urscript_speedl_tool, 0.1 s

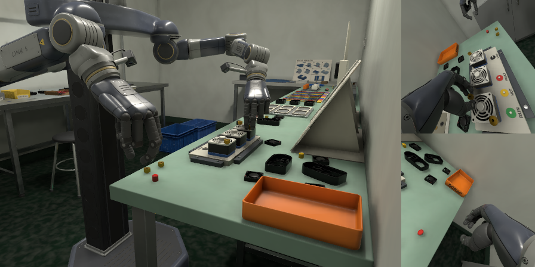R -113 169 484, 0 100 0, 88 0 -47, 23, tips 15 28 125, 23 66 126, 6 66 125, -10 40 66, -21 39 59. L 154 197 851, 0 100 1, 14 -1 99, 17, tips 15 -31 124, 24 -63 126, 6 -63 125, -10 -40 66, -21 -39 59. Base. Camera 267, 0 26 97, 100 0 0

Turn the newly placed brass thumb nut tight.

speedl(in_tool([0.000, 0.000, 0.000, 0.00, 0.00, 0.00]), a=5) # right
rq_move(194) # right
set_thumb([0.000, 0.000, 0.000]) # right
set_index([0.000, 0.000, 0.000]) # right
set_middle([0.000, 0.000, 0.000]) # right
set_ring([0.000, 0.000, 0.000]) # right
set_little([0.000, 0.000, 0.000]) # right
speedl(in_tool([0.004, 0.005, -0.004, 0.04, 0.01, -1.11]), a=5) # left
rq_move(210) # left
set_thumb([0.000, 0.000, 0.000]) # left
set_index([0.000, 0.000, 0.000]) # left
set_middle([0.000, 0.000, 0.000]) # left
set_ring([0.000, 0.000, 0.000]) # left
set_little([0.000, 0.000, 0.000]) # left
set_base([0.000, 0.000, 0.00])
